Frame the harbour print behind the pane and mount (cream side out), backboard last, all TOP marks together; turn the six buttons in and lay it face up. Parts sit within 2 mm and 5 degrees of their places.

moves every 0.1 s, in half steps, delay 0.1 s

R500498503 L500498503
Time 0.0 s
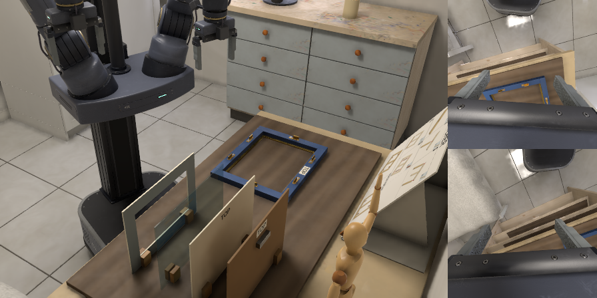C535 R409620523500600500580500561110e353560578 L495641564500600500579500561110e484561639

B502498501
B507493503
B514485507
B521477511
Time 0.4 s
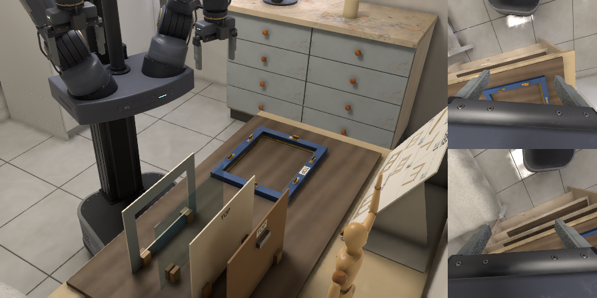C535 R409620521500600500579500561110e353560576 L495641563500600500579500561110e484561637

B527470514
B532465516
B538460519
L499500498 B542456522
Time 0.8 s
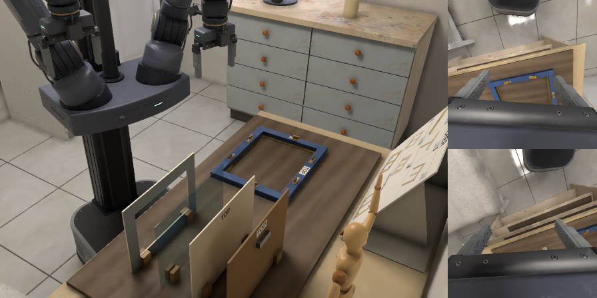C535 R411620503500600500576500564110e352560558 L495641549500600500576500565110e481561624

B545452523
B547450524
B547450524
B548449525
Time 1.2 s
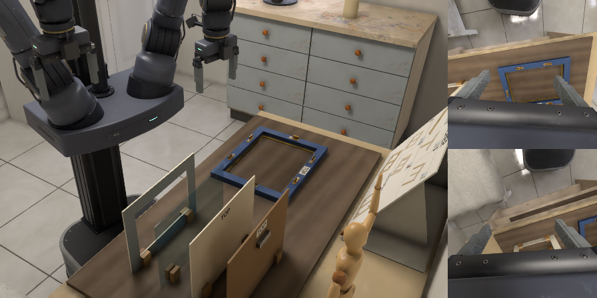C535 R416620475500600500572500570110e353560527 L496641526500600500572500570110e478561602

B547450524
B543454522
B541456521
B536461518
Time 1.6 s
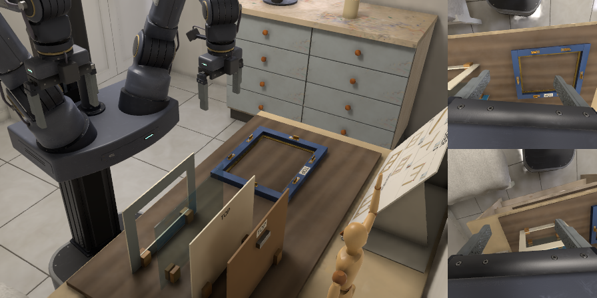C535 R423620448500600500567500574110e357560495 L499641505500600500567500575110e475561579

B531467515
R499498506 B524474512
B518481510
B511488506
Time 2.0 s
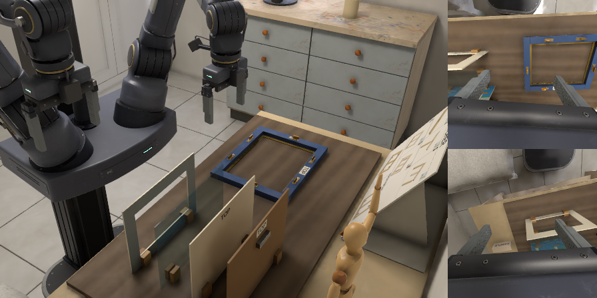C535 R428620431500600500564500577110e360560473 L502641490500600500563500577110e475561562

hold
hold
hold
hold
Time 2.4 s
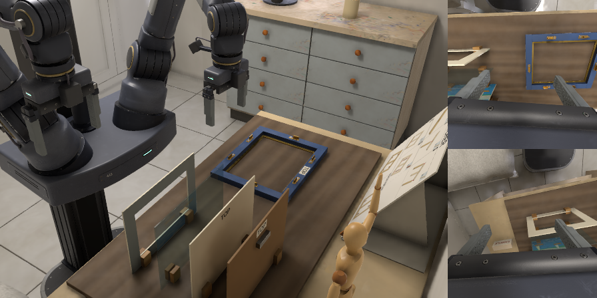C535 R428620429500600500563500578110e361560469 L502641489500600500563500578110e475561559

hold
hold
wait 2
E503509
E510532
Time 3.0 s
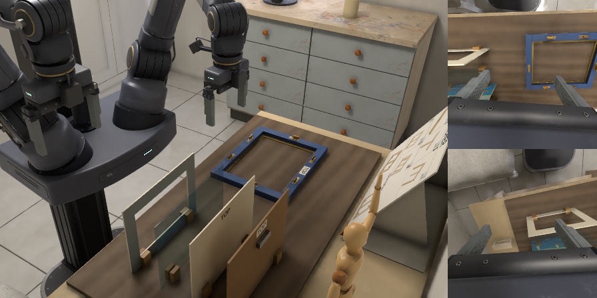C535 R429620429500600500563500578110e361560469 L503641489500600500563500578110e475561559

E520564
E529591
E532601
E528588
